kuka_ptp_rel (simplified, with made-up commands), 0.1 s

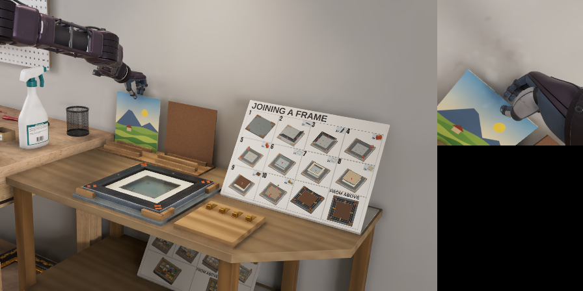R joints 74 34 -94 55 18 -41 86, 727 -294 199, 39 -15 -91, 84 -34 42, 16, tips 13 25 104, 20 54 105, 5 53 105, -8 34 56, -18 33 51. Torso joints 831. Base. Camera -1031 -830 585, 95 13 -29, 15 -99 6

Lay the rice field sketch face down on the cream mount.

PTP_REL {A1 -0.30, A2 -0.34, A3 0.07, A4 -0.86, A5 -0.19, A6 0.55, A7 0.08}
GRIP(16.0)
